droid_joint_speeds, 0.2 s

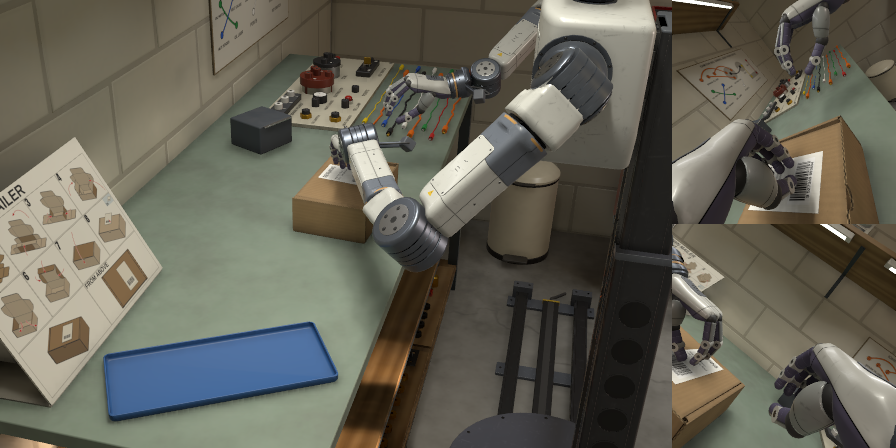R joints 41 90 -87 137 -53 -40 121, 438 -274 1010, 62 19 -76, 73 22 64, 17, tips 15 31 124, 22 63 125, 4 62 125, -12 63 122, -27 65 110. L joints 42 23 -65 100 57 -37 -11, 489 -108 937, 14 -39 -91, -31 86 -41, 8, tips 15 -36 124, 21 -59 125, 4 -59 125, -13 -60 122, -28 -61 109. Torso joints 774. Base. Camera 100 1541 1704, 22 -85 -47, -97 -26 1

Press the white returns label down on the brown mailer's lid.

[0.00, 0.01, -0.01, 0.02, -0.01, -0.02, -0.01, 0.82, 0.000, 0.000, 0.000, 0.000, 0.000, 0.000, 0.000, 0.000, 0.000, 0.000, 0.000, 0.000, 0.000, 0.000, 0.000, -0.03, 0.00, 0.10, 0.20, -0.28, -0.14, 0.30, 0.81, 0.000, 0.002, 0.005, 0.000, 0.000, 0.000, 0.000, 0.000, 0.000, 0.000, 0.000, 0.000, 0.000, 0.000, 0.000, 0.000, 0.000, 0.000, 0.00]
